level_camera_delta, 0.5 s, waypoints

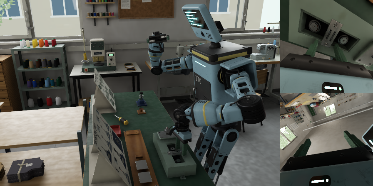R 108 186 1451, -4 -6 -100, 99 -13 -3, 110. L 202 697 1044, 1 100 1, -35 0 94, 53. Base. Camera 1619, -1 34 94, 100 2 0

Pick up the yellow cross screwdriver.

R500500500 L500456499500500500501 B500500500
